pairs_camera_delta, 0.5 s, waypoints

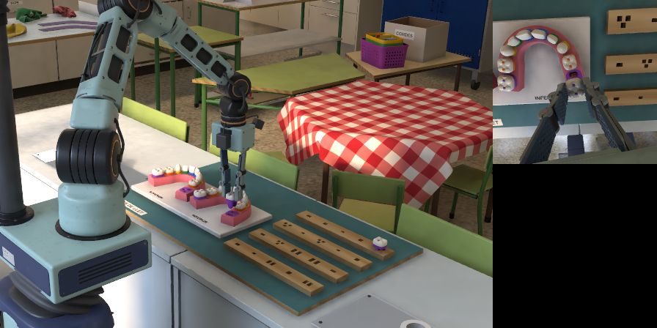R -36 68 1896, -2 93 36, 81 22 -54, 26. Base. Camera 882, 2 -93 -37

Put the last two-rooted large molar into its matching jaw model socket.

position x=-1 y=+30 z=+10 rotation rx=+0.5 ry=-0.6 rz=+0.0 grip=-7 | base forward=+0 left=+0 turn_left=+0.0
